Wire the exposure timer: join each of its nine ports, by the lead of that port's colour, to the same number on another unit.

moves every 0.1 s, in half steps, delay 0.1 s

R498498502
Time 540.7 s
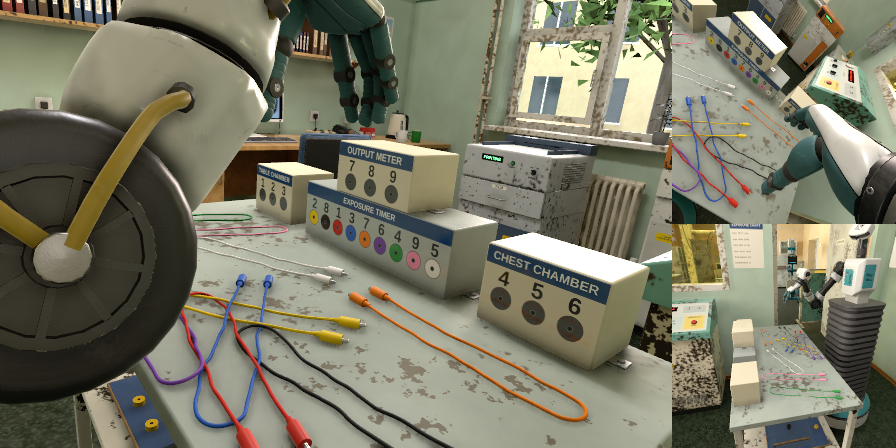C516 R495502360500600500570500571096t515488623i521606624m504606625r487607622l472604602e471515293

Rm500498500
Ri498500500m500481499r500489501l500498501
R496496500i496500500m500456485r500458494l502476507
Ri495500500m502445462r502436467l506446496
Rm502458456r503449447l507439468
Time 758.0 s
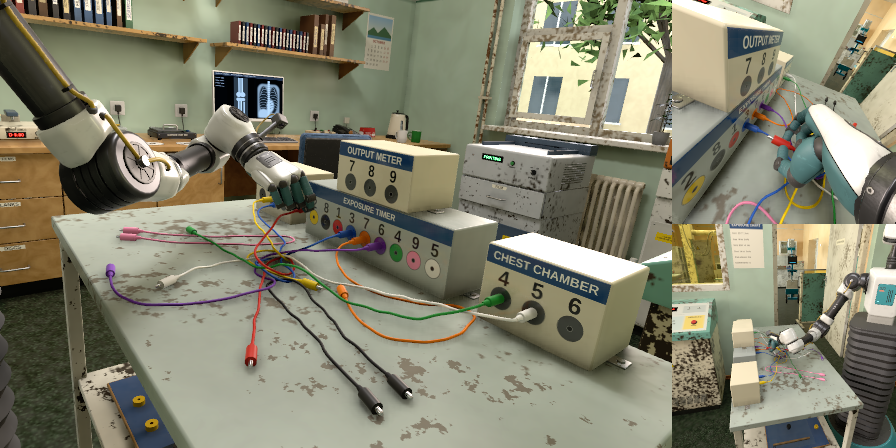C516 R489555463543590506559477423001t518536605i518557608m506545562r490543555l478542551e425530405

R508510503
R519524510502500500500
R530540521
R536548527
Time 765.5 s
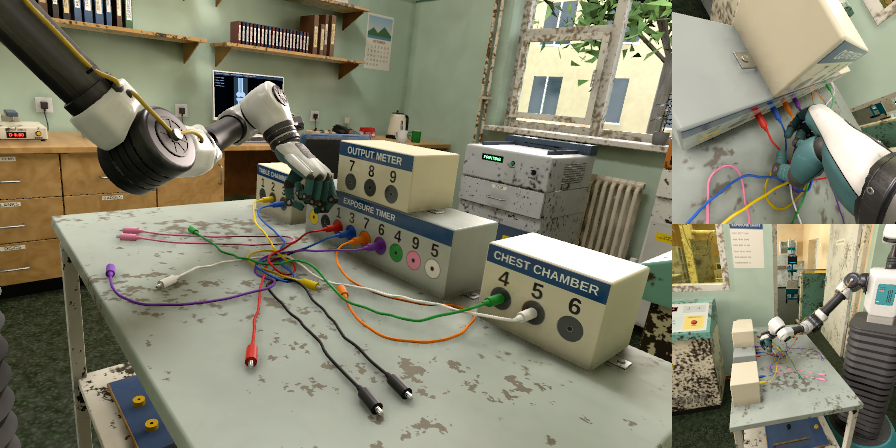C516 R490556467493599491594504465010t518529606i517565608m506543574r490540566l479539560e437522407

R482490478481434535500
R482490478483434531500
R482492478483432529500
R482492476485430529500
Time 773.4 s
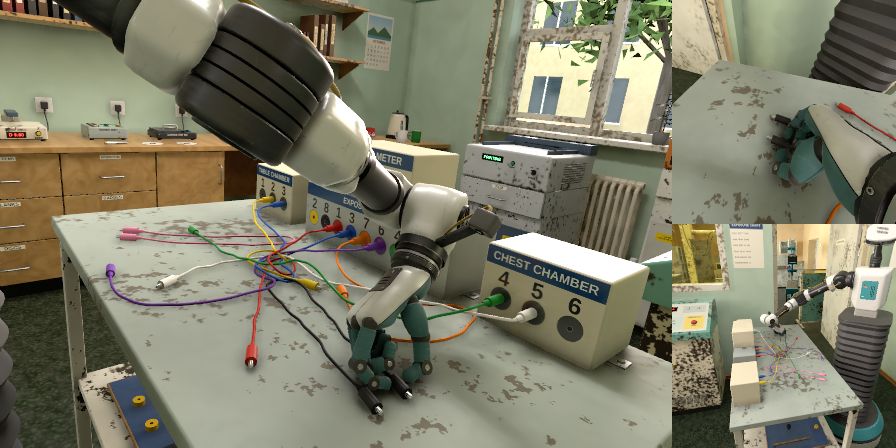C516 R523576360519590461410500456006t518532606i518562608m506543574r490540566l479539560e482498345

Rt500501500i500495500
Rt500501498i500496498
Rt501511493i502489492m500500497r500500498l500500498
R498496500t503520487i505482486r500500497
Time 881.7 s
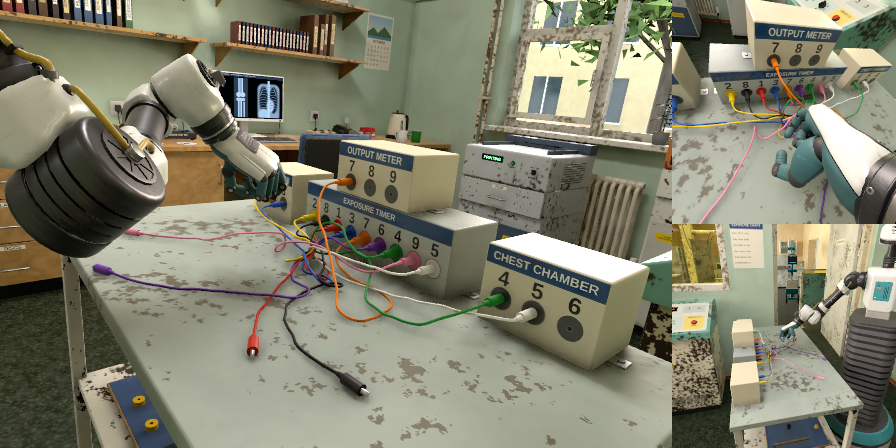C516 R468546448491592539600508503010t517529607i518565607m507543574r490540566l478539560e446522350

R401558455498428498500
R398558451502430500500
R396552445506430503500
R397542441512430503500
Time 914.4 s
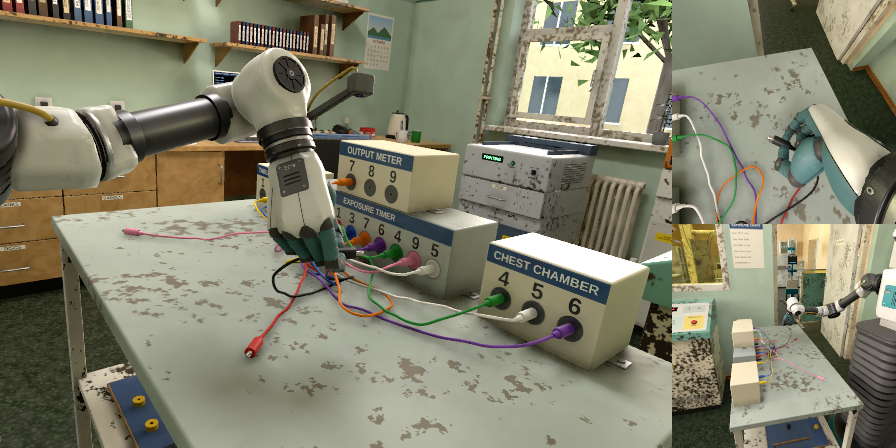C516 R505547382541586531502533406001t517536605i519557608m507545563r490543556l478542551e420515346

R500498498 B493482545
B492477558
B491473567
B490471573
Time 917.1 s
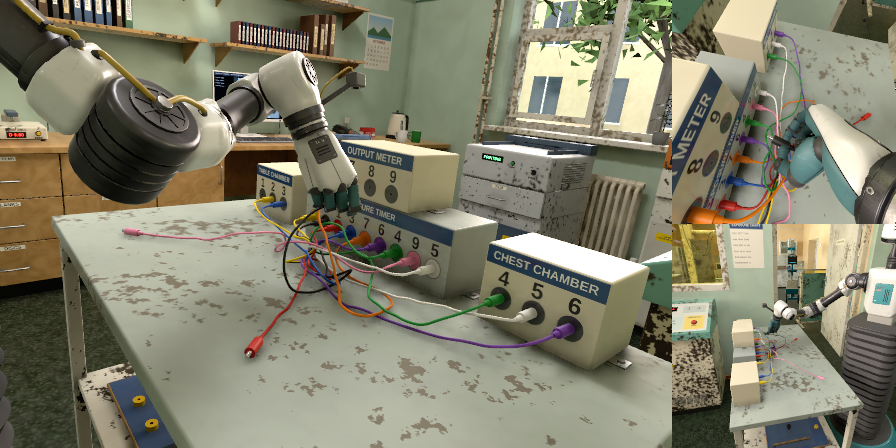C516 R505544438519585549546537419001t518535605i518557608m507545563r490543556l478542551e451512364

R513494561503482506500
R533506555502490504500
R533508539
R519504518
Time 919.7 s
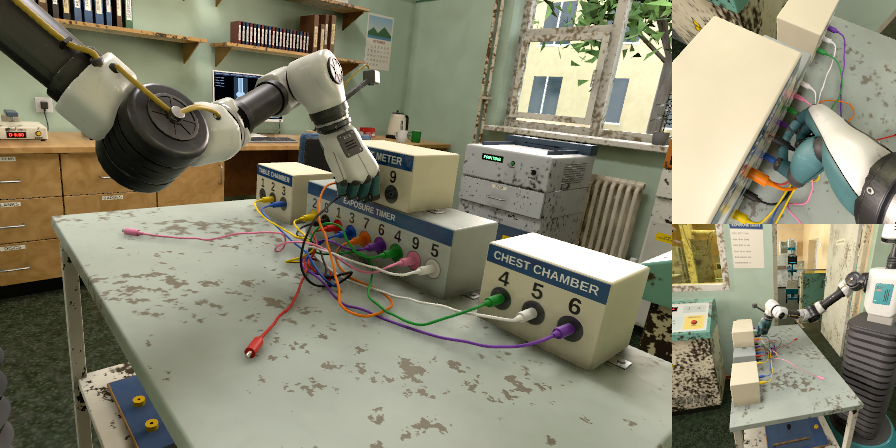C516 R513543456504582557562542434001t518535605i519557607m507545563r490543556l478542551e448514383

R502490502500500498500
R502490502
R502492504
R504492504500502500500
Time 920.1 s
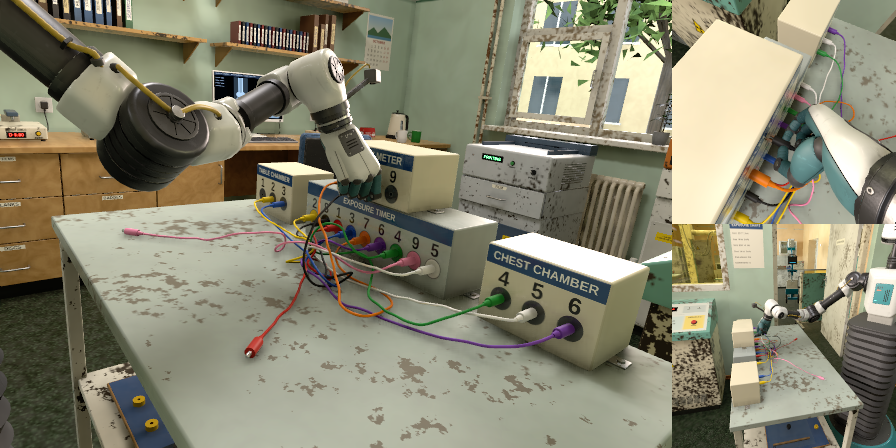C516 R514542456504582557562542434001t518535605i518557607m507545563r490543556l478542551e448514383

R505492508496514504500
R507490513493526509500
R511490515493526507500
R513492513496516506500
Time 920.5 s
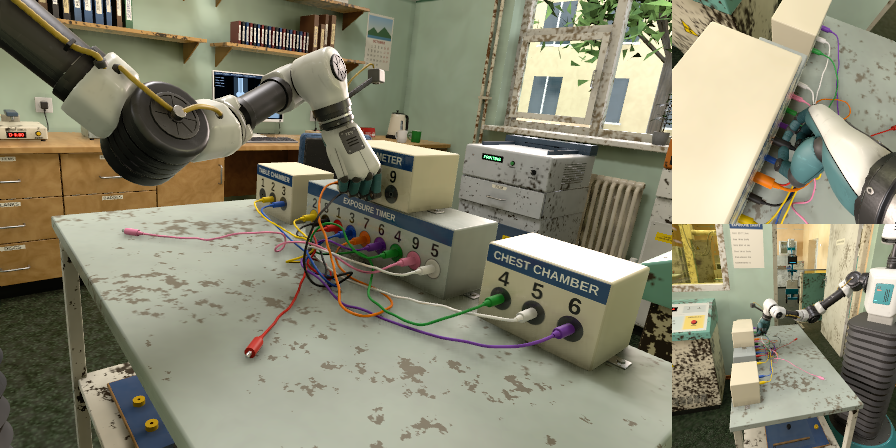C516 R514542457506584554555542428001t517535606i519557607m507545563r490543556l478542551e447513390

R513492513
R513490513
R513492513t506522486i505478484
hold
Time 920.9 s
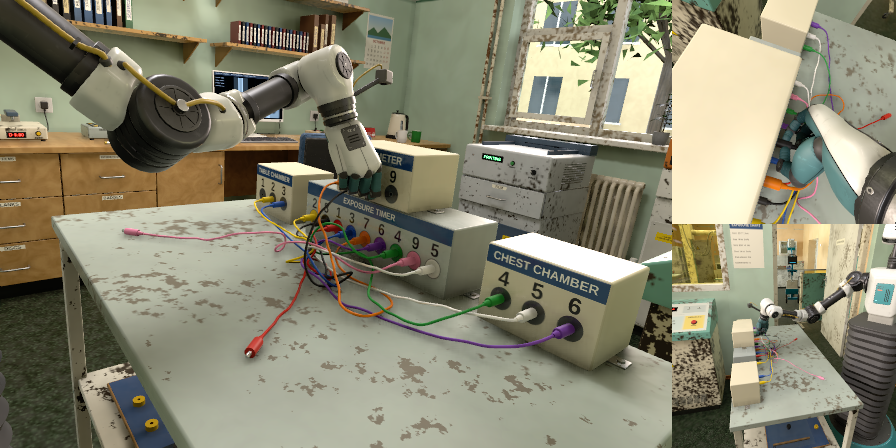C516 R515542458507585551548542423001t515536605i518557607m507545563r490543556l478542551e446512396

hold
hold
R502494504
R492496499
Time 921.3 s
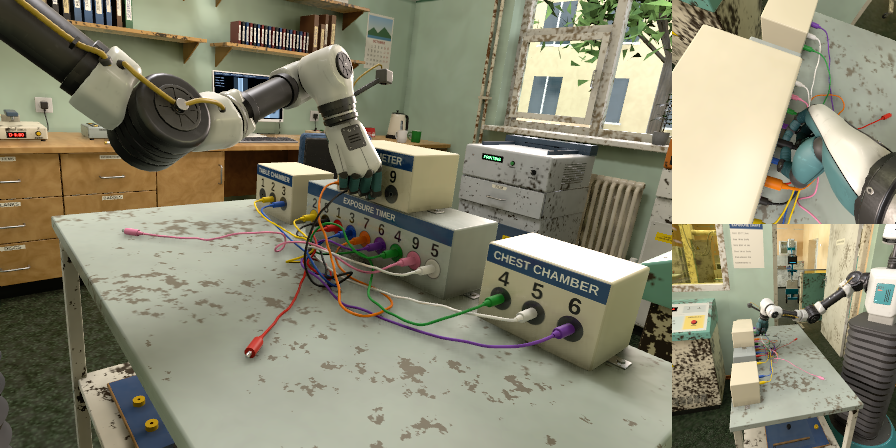C516 R515541458508585551548542423000t514536605i518558608m507545563r490543556l478542551e446512396

R492496497
R494496499500500500500
hold
hold
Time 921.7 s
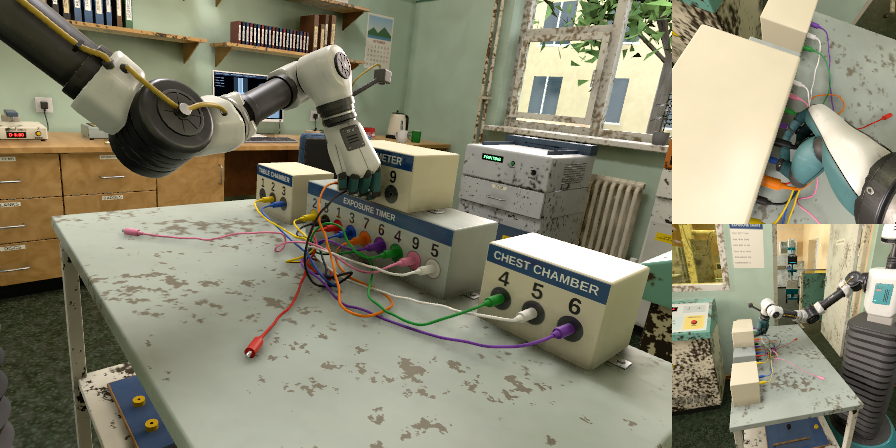C516 R515541457508585552548542423000t515536605i519557608m507545563r490543556l478542551e446513394

Rt502512494i502488493
Rt499500500i500499500
Rt500498500i500502500
Rt500496500i500504500
Rt501493500i499507499m500499503r500499502l500499501
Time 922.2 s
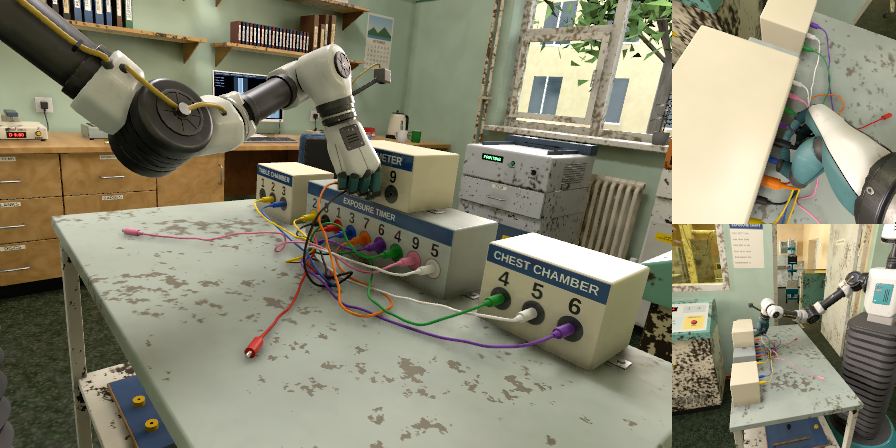C516 R515541457508585552548542423002t514535606i518558608m507545563r490543556l478542551e446513394

Rt502493501m500499506r500498504l500499504
Rt502497501r500499503l500499503
Ri500501500m499500506r500499506l501499505
Rt501501500m499500505l501499504
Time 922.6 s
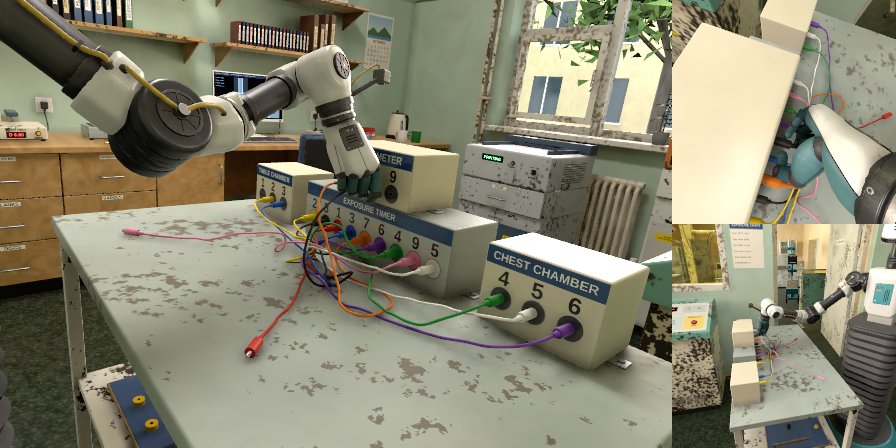C516 R515542458508585552548542423012t516527606i517566608m507544568r490541559l478540554e446513394

Ri500499500m500500504r500499505l500500503
Rm500500502r500500502l500500502
Rm500500502r500500502
R496494498
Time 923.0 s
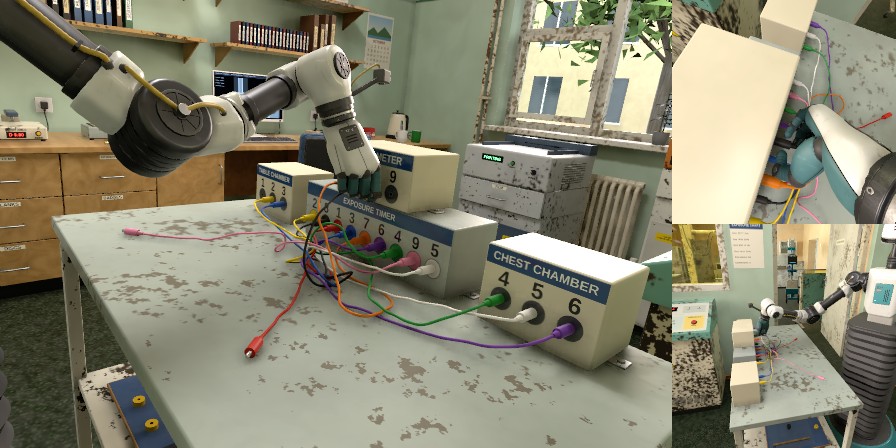C516 R515542458508585552548542423011t517528606i517565608m506544573r490540565l478540558e446513394

R496492496m500500501
R495480490l501500501
R494464479500498500500
R489456469496484502500
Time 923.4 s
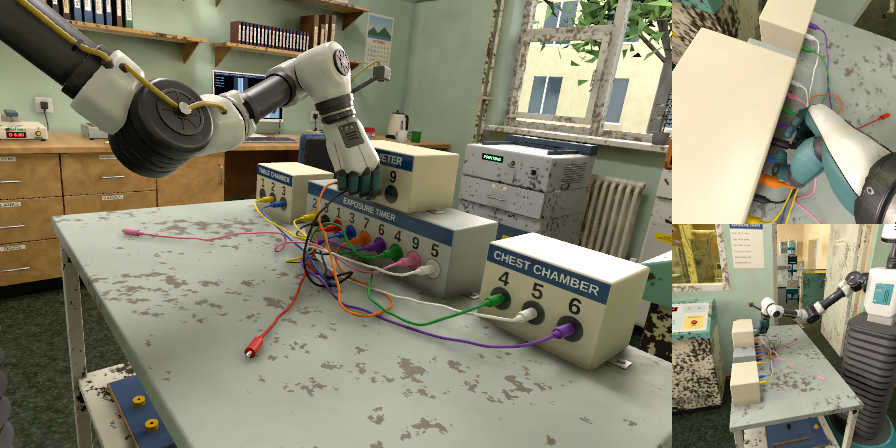C516 R514539457508585552548542423011t517529606i517565608m506544574r490540566l478540559e447513393

R481460466490462505500
R473472468485444509500
R470482475481434510500
R467492481479430508500
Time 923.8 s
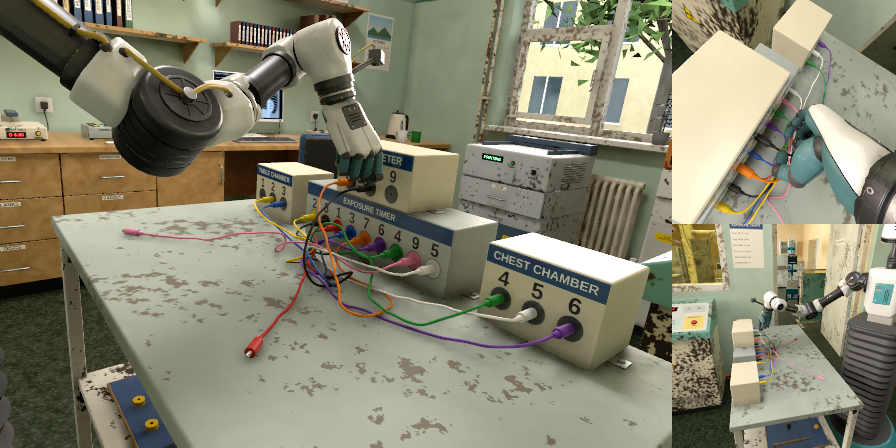C516 R510533450491589545566539436011t517529606i517565608m506544574r490540566l479540560e452509383

R467496485481428506500
R465498483482426504500
R467496483484426505500
R465498483484426505500
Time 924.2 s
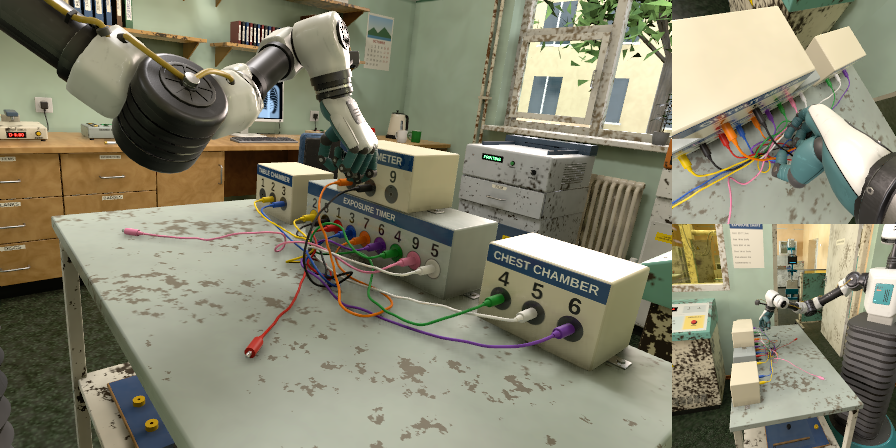C516 R504533447472592526587536465011t517529606i517565608m506544574r490540566l479540560e455507376

R465498485483426507500
R463498485485426507500
R463498485488426505500
R463500483488426505500
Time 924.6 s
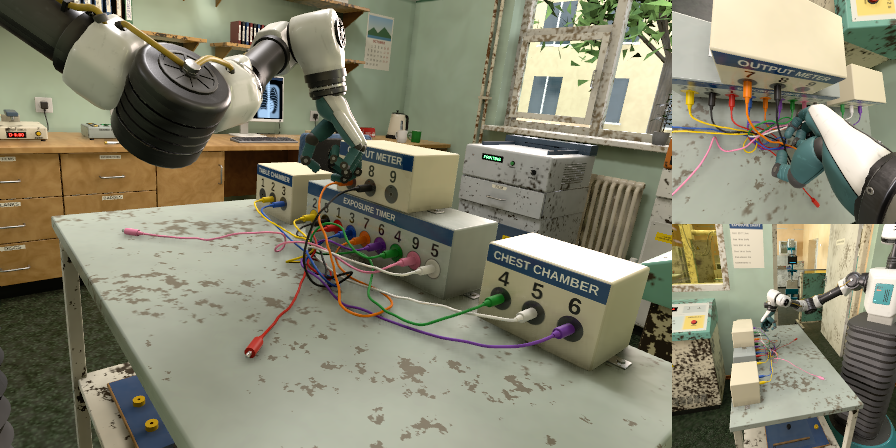C516 R497534442462592498592538508011t517529606i517565608m506544574r490540566l479540560e457504372

R463500485490426505500
R463500487491426507500
R463502487491426507500
R463504487493426509500
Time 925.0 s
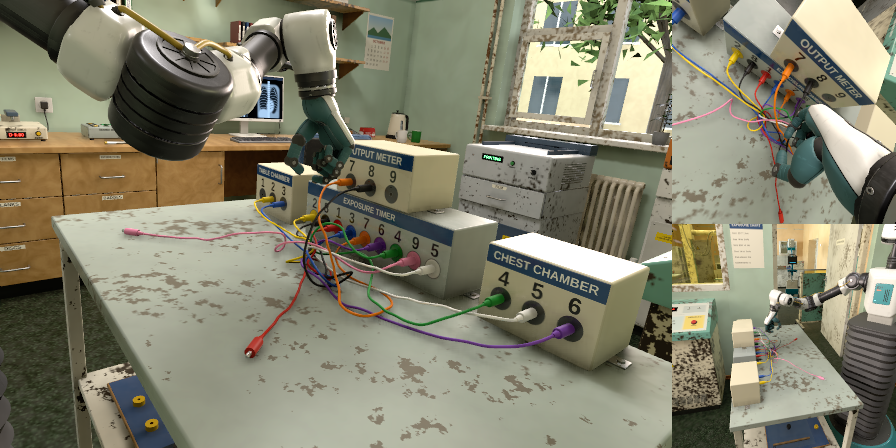C516 R489534438467589469572545554011t517529606i517565608m506544574r490540566l479540560e459502367

R465506485493428509500
R469508483493428509500
R475512482495430510500
R482516480497432512500
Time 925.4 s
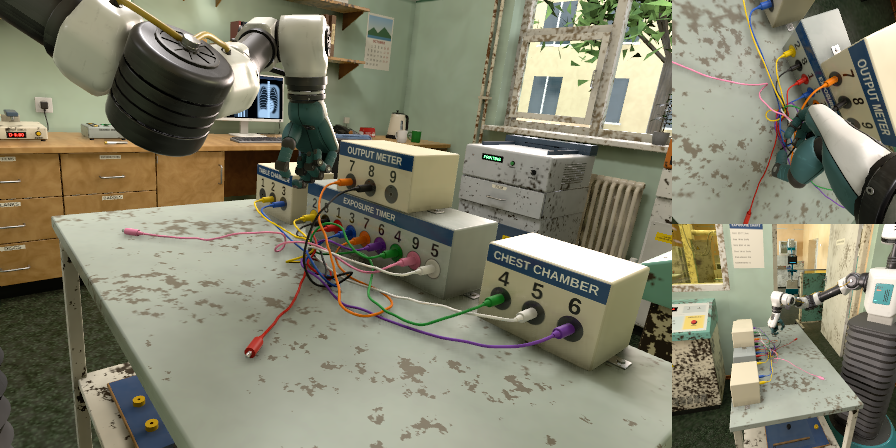C516 R484536434482586452535551578011t517529606i517565608m506544574r490540566l479540560e459500364

R488522477499432512500
R494526473499434514500
R499528468501436516500
R503530462500438520500
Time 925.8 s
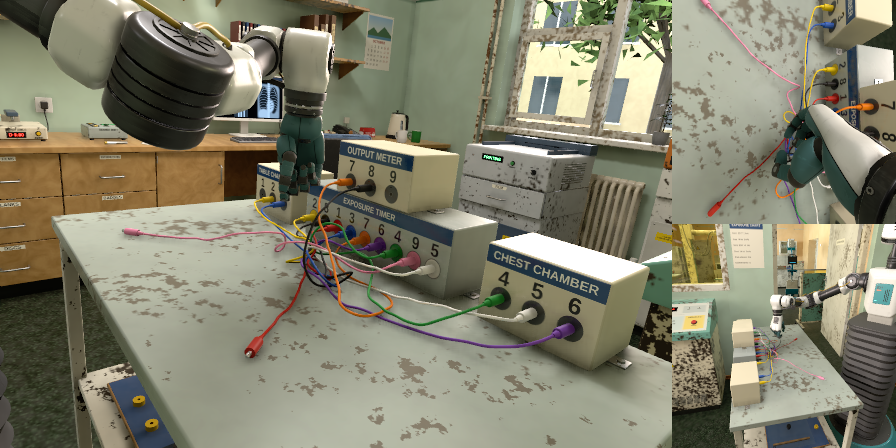C516 R483541429498584446491554584011t517529606i517565608m506544574r490540566l479540560e460498361

R506534452500438522500
R507538442498438526500
R508538430498440528500
R509542416497440534500
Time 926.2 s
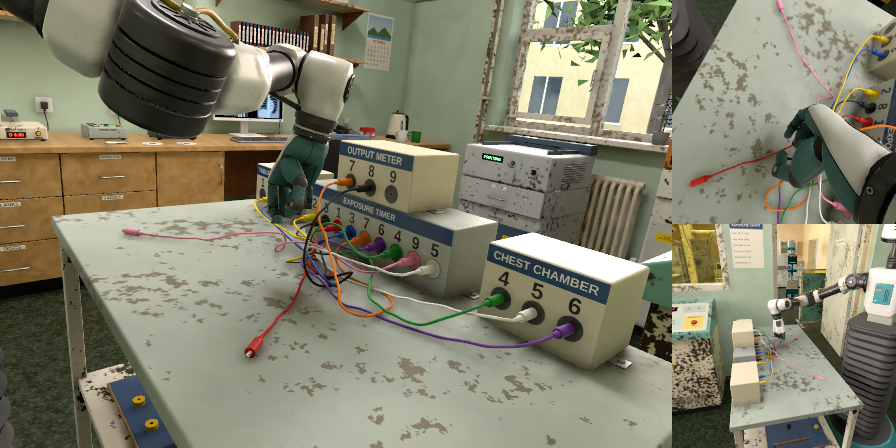C516 R484549419507584447449549571011t517529606i517565608m506544574r490540566l479540560e461495358

R510544403499440538500
R510548388500442542500
R510544380504446545500
R510540380508454545500
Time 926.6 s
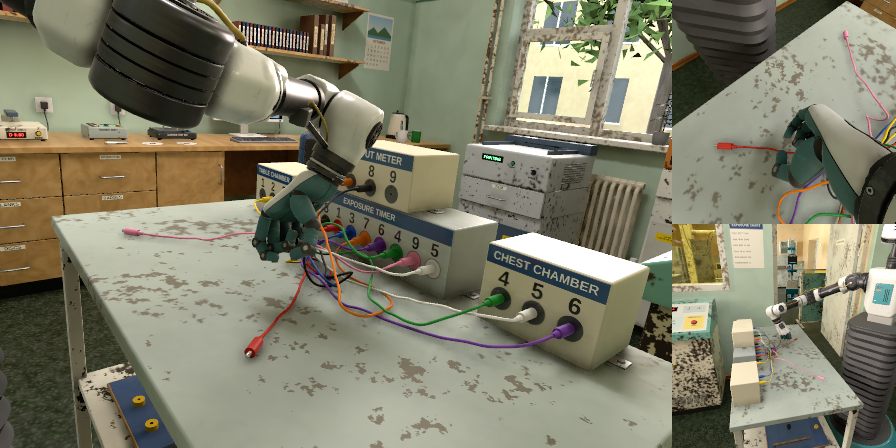C516 R487559399505586450415530543011t517529606i517565608m506544574r490540566l479540560e461493354

R512532389511466539500
R512522409512476529500
R508512432508484521500
R503504460505490512500
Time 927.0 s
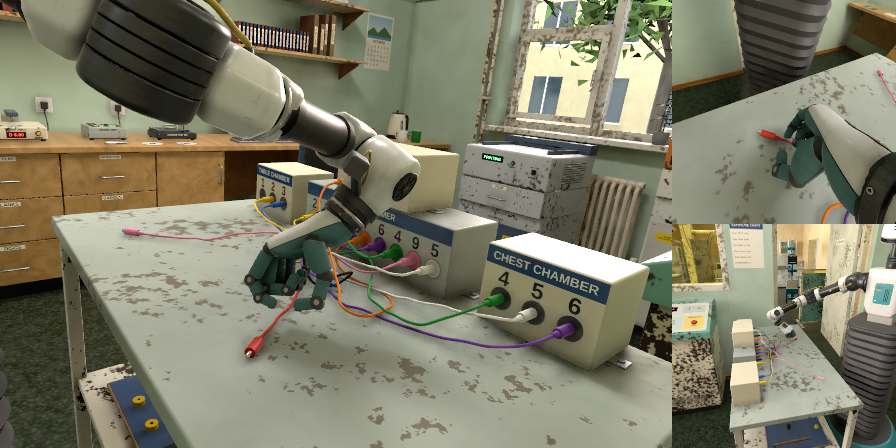C516 R489566379494590456403505524011t517529606i517565608m506544574r490540566l479540560e461492351

R500500482501496506500
hold
hold
hold
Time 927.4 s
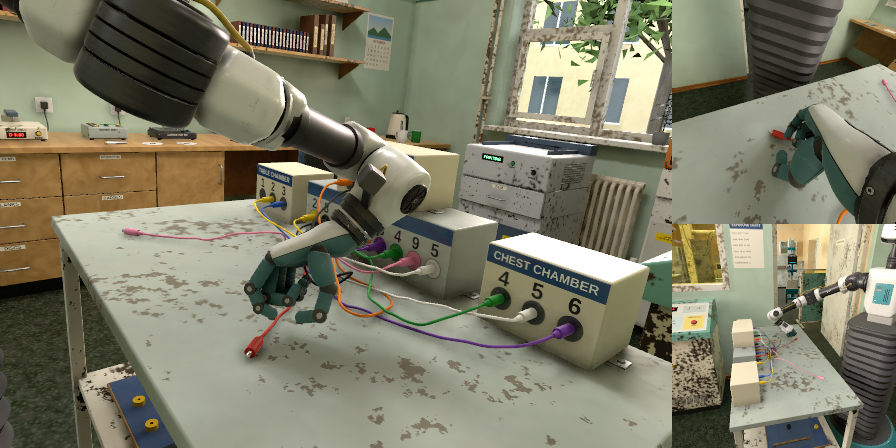C516 R490566375491590457402500521011t517529606i517565608m506544574r490540566l479540560e461493351

hold
hold
R494494501
hold
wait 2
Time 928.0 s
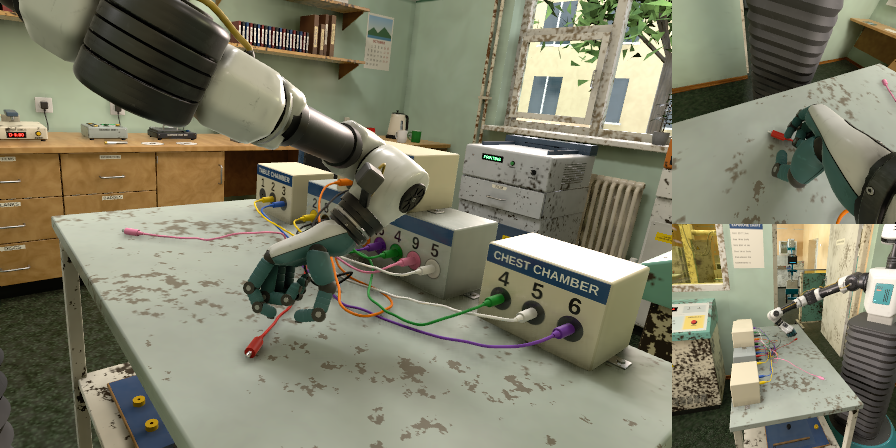C516 R489566375491590457402500521011t517529606i517565608m506544574r490540566l479540560e461492350

B501501500
B506507500
B515517499
B521525499
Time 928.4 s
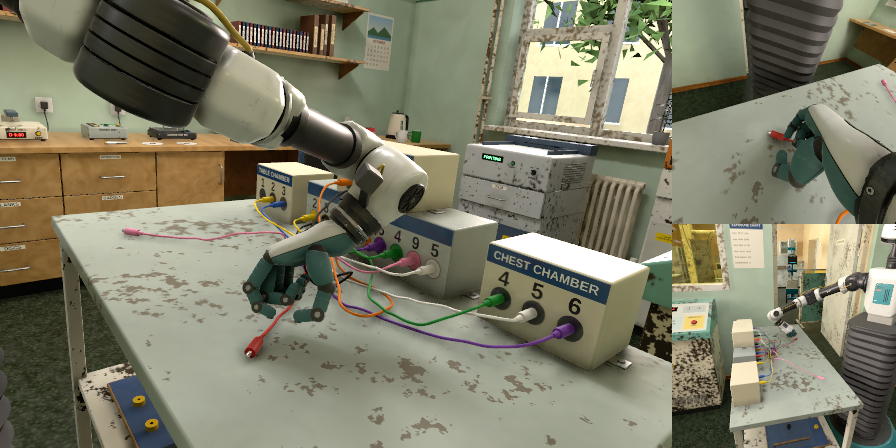C516 R489566376491590457402500521011t517529606i517565608m506544574r490540566l479540560e460492351

B520524499
B512514500
hold
R507504485
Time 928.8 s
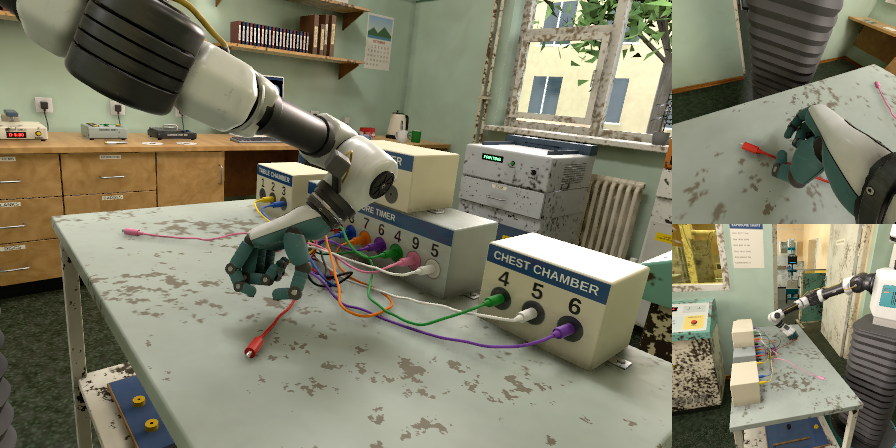C516 R481565388492590456402501521011t517529606i517565608m506544574r490540566l479540560e454492360

hold
hold
hold
hold
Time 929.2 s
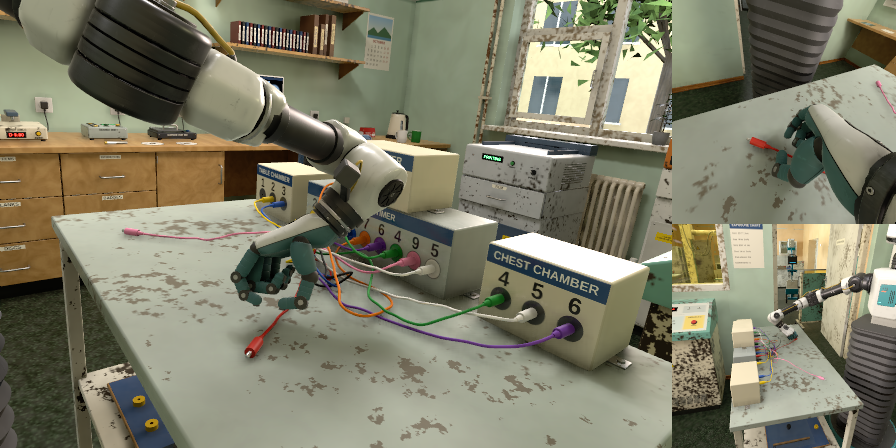C516 R483567384491590457402500521011t517529606i517565608m506544574r490540566l479540560e454493360

hold
hold
hold
hold
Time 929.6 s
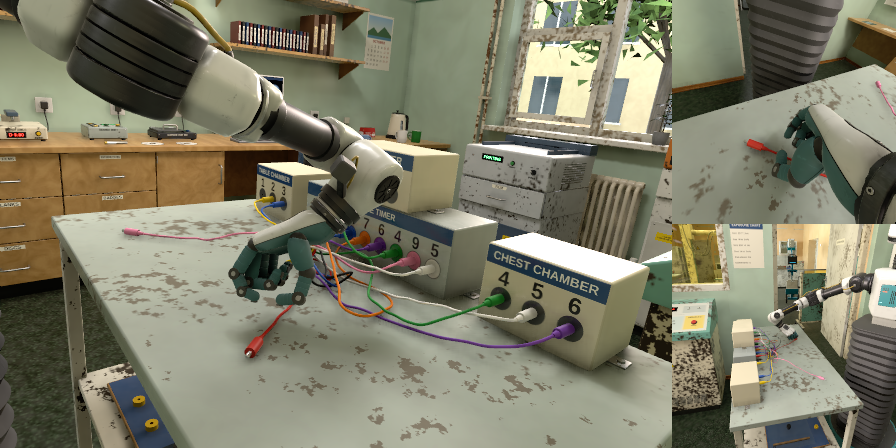C516 R483566385491590457402500521011t517529606i517565608m506544574r490540566l479540560e454492360

R493504483
R491512467
R490520455
R490524453
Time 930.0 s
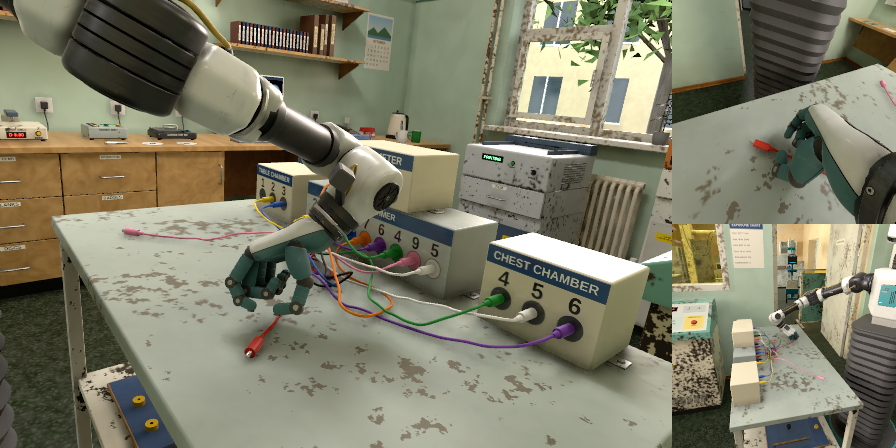C516 R482568382491590457402500521011t517529606i517565608m506544574r490540566l479540560e454491359

R491528463
R494526477
R495520492
R494512496
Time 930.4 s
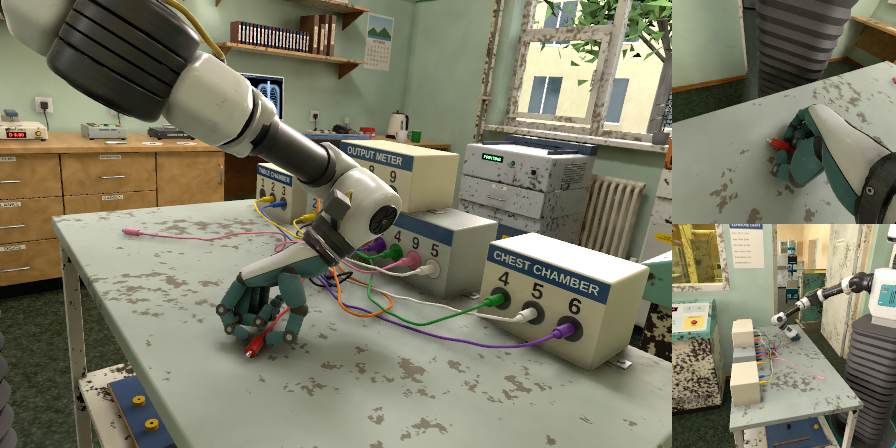C516 R481574375491590457402500521011t517529606i517565608m506544574r490540566l479540560e453492356

R494506499
hold
R498496500
hold
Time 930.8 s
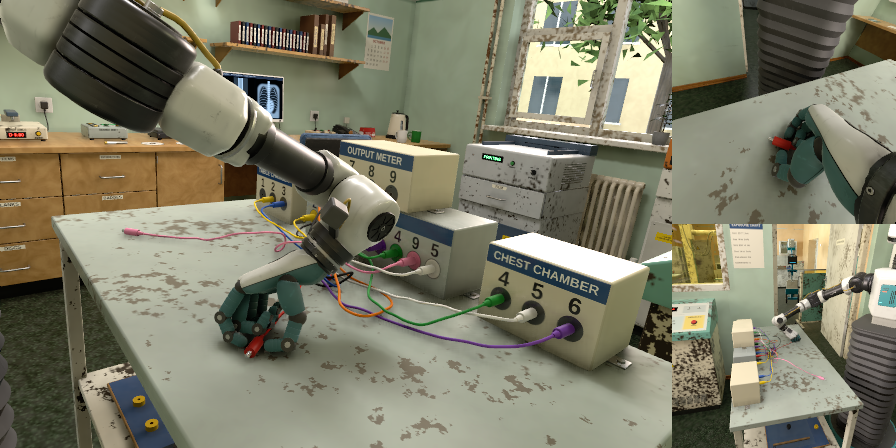C516 R481576374491590457402500521011t517529606i517565608m506544574r490540566l479540560e452495357

hold
hold
hold
hold
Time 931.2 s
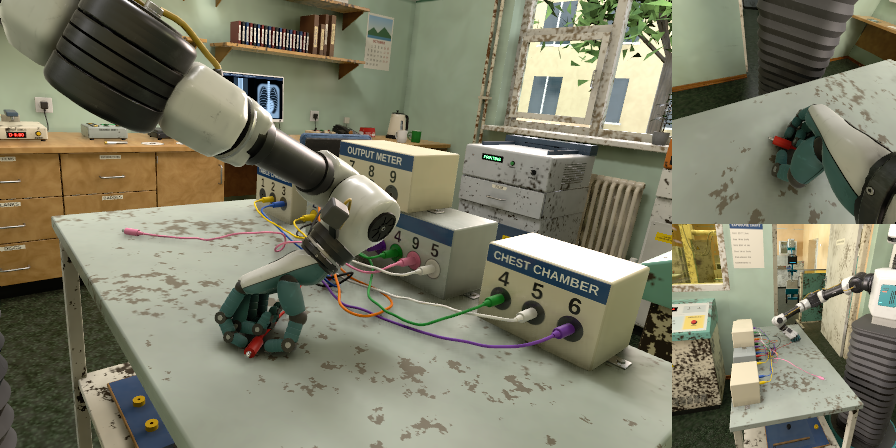C516 R481576374491590457402500521011t517529606i517565608m506544574r490540566l479540560e452495357

Rt500505500i500495500
hold
Ri501495500
Ri501495500
